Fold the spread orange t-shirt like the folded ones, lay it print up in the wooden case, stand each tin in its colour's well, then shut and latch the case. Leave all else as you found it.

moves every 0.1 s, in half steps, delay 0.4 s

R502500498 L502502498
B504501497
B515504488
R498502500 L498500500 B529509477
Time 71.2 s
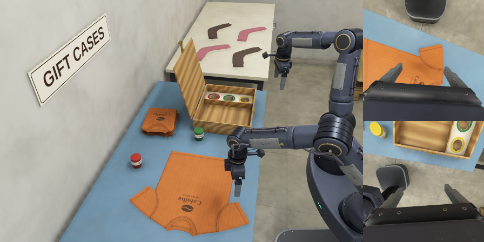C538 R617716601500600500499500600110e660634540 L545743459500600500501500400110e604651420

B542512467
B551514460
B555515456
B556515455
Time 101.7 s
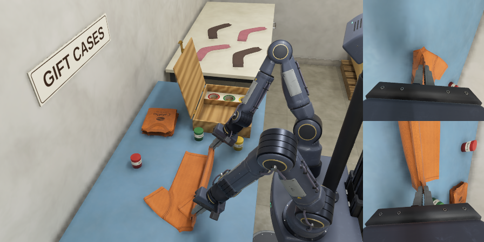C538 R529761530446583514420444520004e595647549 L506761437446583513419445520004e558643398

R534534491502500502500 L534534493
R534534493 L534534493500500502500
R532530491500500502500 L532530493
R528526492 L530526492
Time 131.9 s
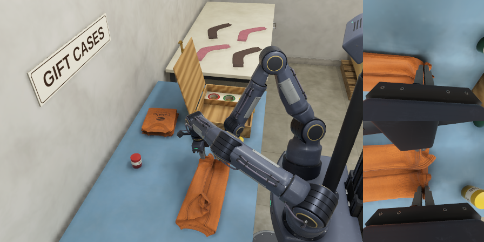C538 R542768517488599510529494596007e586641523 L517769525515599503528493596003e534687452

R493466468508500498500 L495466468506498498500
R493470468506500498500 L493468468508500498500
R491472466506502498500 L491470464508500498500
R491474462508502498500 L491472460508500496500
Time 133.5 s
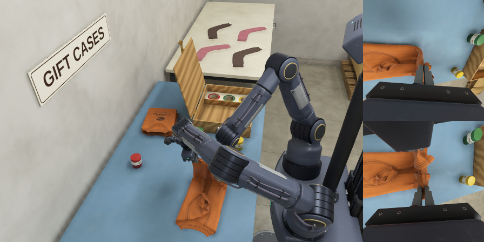C538 R533745486494595532530471591006e586640502 L508745493521595524526471592002e531668412

R489506452508500498500 L489506450508500498500
R489510452506502498500 L489508452508500498500
R489512454506502498500 L489510452508500498500
R489514456508500500500 L489514452508500498500
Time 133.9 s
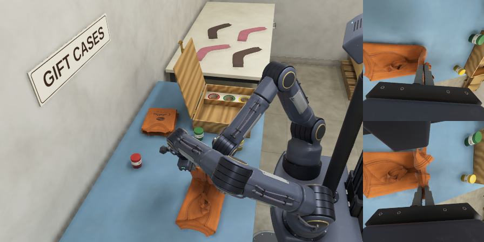C538 R529744473495593538529465589006e581645490 L504744480522593530524465590002e532668398

R491518456508500500500 L489516456508500498500
R491520458508500498500 L489520458506500498500
R491522460508500498500 L489524458506500498500
R491524462506500498500 L491526460508498498500
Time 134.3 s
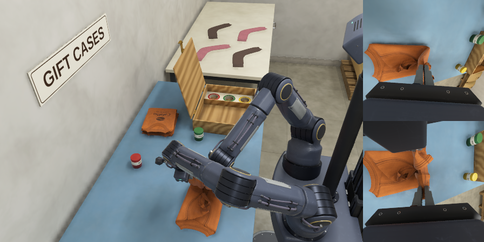C538 R527746464497591542530461587006e577650483 L501746471523591535524460588002e533669391

R491526464506500498500 L493526464508498498500
R493530466508500498500 L493528466508500498500
R494530470508500500500 L493528468508500498500e497536464
R494532474508500500500 L494532472508500498500e495548460
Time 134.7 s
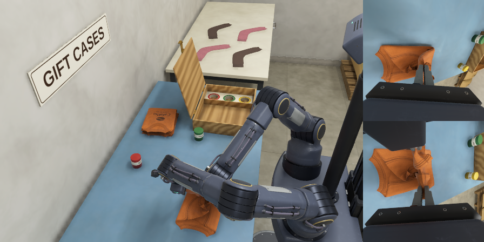C538 R524750454498588548529454584006e573660471 L498750460524588541523454586002e534673381

R494532476506500498500 L494534476506500498500e495554462
R494534480506502498500 L496534478506500498500e497552466
R496536482508502498500 L496536480508498498500e499554466
R498538486508500498500 L496536484508498498500e498554470
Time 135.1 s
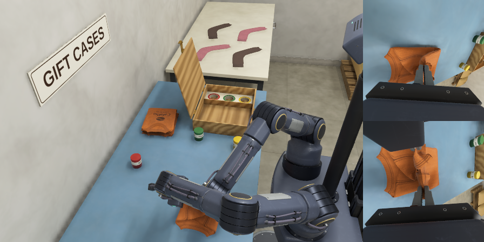C538 R522756447499585552529450582006e571667464 L496756453526585546522449583002e534678376

R498536488508500500500 L498536488508500498500e498548478
R498534492506500500500 L500534494506500498500e498550482
R500532496506500498500 L500532496506500498500e500546484
R502524500 L500526498504500500500e500538488
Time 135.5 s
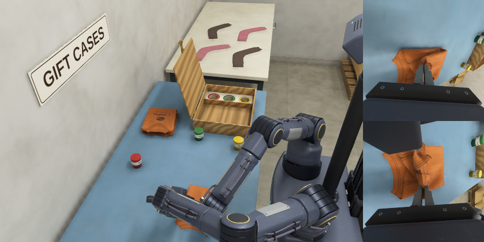C538 R520763442501582557529445578006e568678458 L495763448527582550520444580002e533689368

R502518500504500500500 L502518500504500500500e500522494
Le500508498
L502504500
R502500502
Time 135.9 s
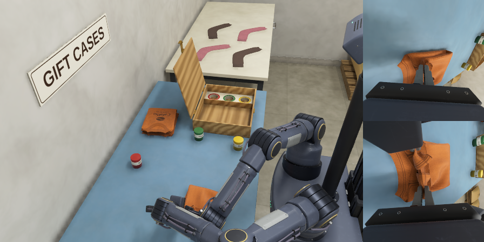C538 R520771440502579562528440575006e567688453 L494771446528579555519439577002e532702363

hold
hold
hold
L502500502
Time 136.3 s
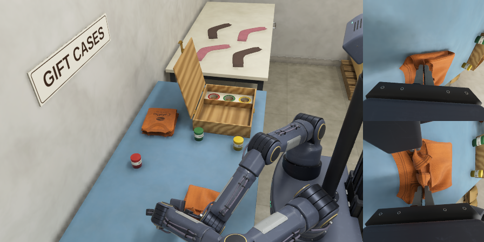C538 R520773440502578563528439574006e567690452 L494773446528578556519438576002e532703363

R502500502 L502498504
hold
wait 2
R502498500500500500516 L504500500500498500518
L504498500
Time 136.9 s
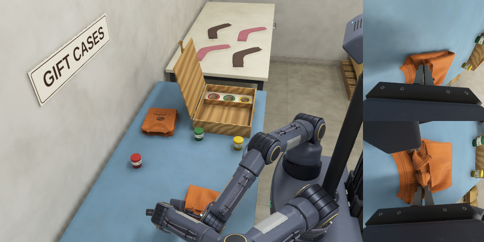C538 R520773440502578563528439574006e567690453 L494773446528578556519438576002e532703363

R502498500
R502500500500500500512 L502500500500500502519
R500498494496500500500 L500498494498500502500
R500496486494500502503 L498496486494500502504
R496494480490500502500 L496494480490500502500
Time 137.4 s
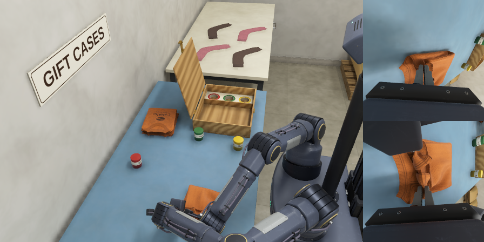C538 R520772440502578563528439574018e567690453 L494772446528578556519438576002e533703362

R496492474488498502503 L496490476488500504503
R496488480486498504500 L498488480486502504500
R500486486484500506500 L498484486484502504500
R502484492484500504500 L498482492482502506500
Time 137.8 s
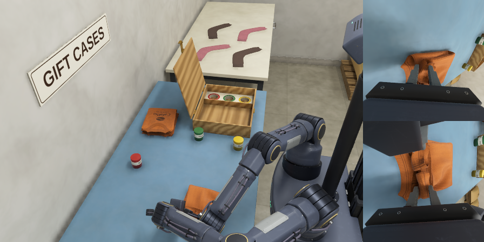C538 R519771438502580560528442576026e567689453 L494772444527580554519441578024e533700362

R502480494484498504503 L500482494482500506504
R500478494482498504500 L500480494484500504500
R502478494482500504500 L500478496484502504500
R502478496486500504500 L500478498484502504500
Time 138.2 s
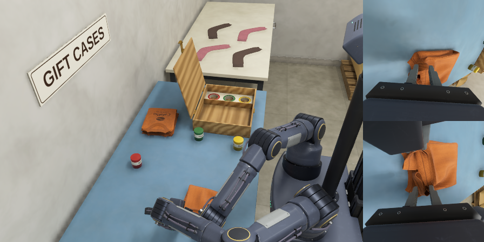C538 R518769434499585552529450582029e567685454 L493769440525585546521449583027e534695364

R504480498488498504500 L502478498486500504503
R502484498490498504500 L502482498490500504500
R502488498492500502503 L500488498494502502500
R502494500 L502496500496502500500
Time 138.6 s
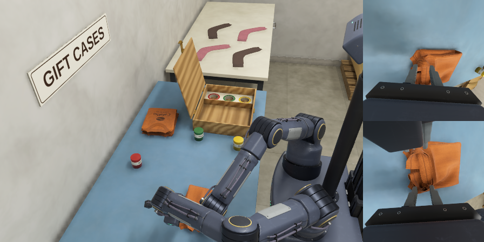C538 R518764432497591541529462588032e568676459 L492764439522591535523461589031e534687367

R502498500498500500500 L502498502498500500500
hold
R502500500500500500503
hold
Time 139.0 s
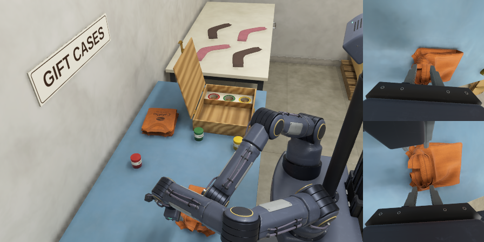C538 R518760432494594534529469591032e569670463 L492760438521594527525468592034e534683371

hold
hold
R504500510498500502500 L504500508498500500500
R508500518496500502500 L508500518496500502503
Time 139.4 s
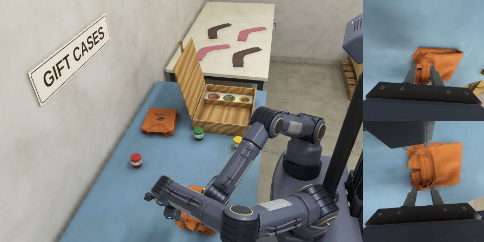C538 R518760432495594533529470591035e569670463 L492760438521594526525469592034e534682371

R512500528494500502500 L512500528494500502500
R511500534492500502503e501466540 L511500534492502502504
R513498542490500502500 L513500542490502504500
R515498544488498502505 L515498546488500504500
R517500544488498504500 L517498544488500504500
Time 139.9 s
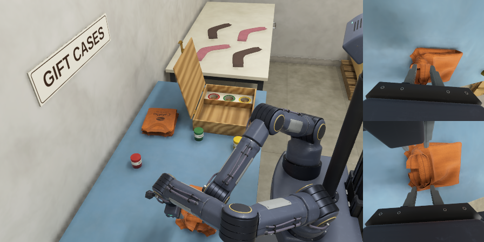C538 R520760435494595531529472591035e570666467 L493760441520595524525471593034e533681373

R515500544490500504506 L515500544490502502504
R515500544490500504500 L515500544490502502500
R515500542488500502500 L515500544488500504500
R517500542488498502500 L515500544488500504500
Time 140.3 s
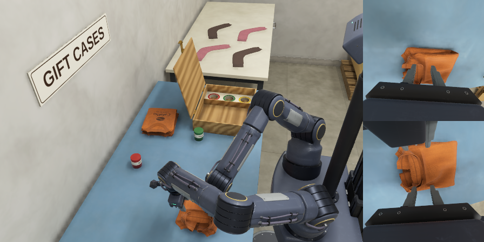C538 R522760444491597523529481594040e571658477 L496760451518597516526480594038e530679382

R515500542490498504503 L515502542490500504500
R515502542488500504500 L515502540488502504500
R515504540488500504500 L515504540488502504503e489506550
R513510538486498504500 L515510540486500504500
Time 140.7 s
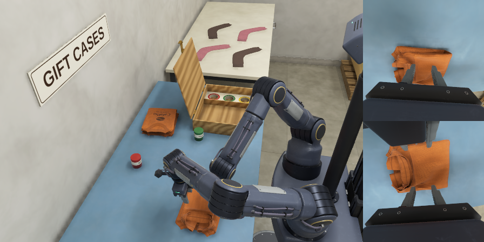C538 R525760452490598515529488595041e573652484 L499760459516598508527487595042e528678390

R513516536486498504500 L515516538486500504500
R513522538486500504500 L515520538486502504500
R513526538486500504500 L513526538486502504503
R513526534486500502500 L513526534486502504500
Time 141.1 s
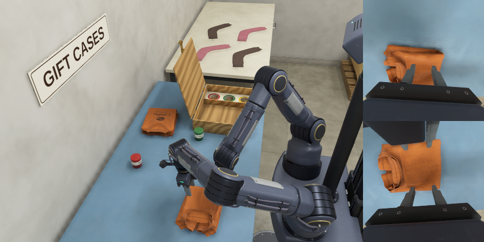C538 R528761462486599504528500596044e576647496 L502761469514599498528498596042e525678403

R512524528488498502500 L514524528488500504500
R510520522490498502500 L510518522490500504500
R508514516492500502500 L508514516494500502500
L504508508
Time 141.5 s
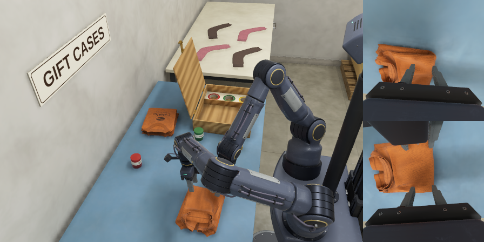C538 R530765469484599495528509596044e576646503 L504765476512599488529508595045e524680413

hold
L502500500
R502502500
L502502500
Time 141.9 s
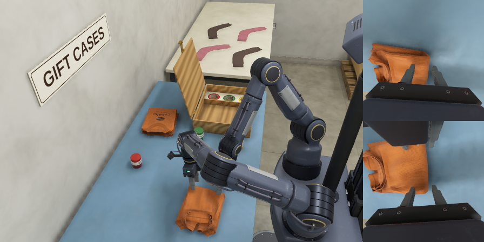C538 R532769474483598488527516595044e575647510 L506769481510598482529515595045e524683423

R502510500 L502510500
R502518500 L502516500
R502522500 L502520500498502500500
R502520498 L500520498
R502520498 L500520500
